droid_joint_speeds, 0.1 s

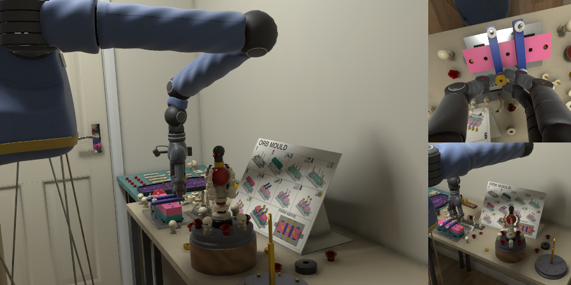R joints 88 14 -113 120 -69 -14 117, 513 53 103, 0 3 -100, 24 97 3, 12, tips 0 -19 176, 15 17 177, -15 16 178. Torso joints 838. Base. Camera 53 -1442 505, 37 92 -15, 92 -38 -5

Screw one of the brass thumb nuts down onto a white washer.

[-0.07, 0.01, 0.08, 0.02, -0.10, -0.06, 1.78, 1.00, 0.000, 0.000, 0.000, 0.000, 0.000, 0.000, 0.000, 0.000, 0.000, -0.002, 0.000, 0.000, 0.00]
